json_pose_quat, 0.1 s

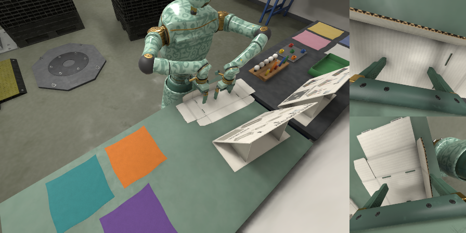R 468 -126 65, 6 0 -100, -100 0 -6, 109. L 493 54 15, 1 0 -100, -3 100 0, 110. Base. Camera 1005 -571 818, -51 26 -82, 45 89 0
{"right": {"position": [0.468, -0.126, 0.065], "rotation": [0.020, -0.706, 0.707, -0.020], "gripper": 0.109}, "left": {"position": [0.493, 0.054, 0.015], "rotation": [0.007, -0.013, 1.000, 0.000], "gripper": 0.110}, "base": [0.000, 0.000, 0.000]}

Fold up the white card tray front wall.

{"right": {"position": [0.481, -0.126, 0.062], "rotation": [0.000, -0.705, 0.709, -0.001], "gripper": 0.108}, "left": {"position": [0.490, 0.056, 0.000], "rotation": [0.002, -0.004, 1.000, 0.002]}}
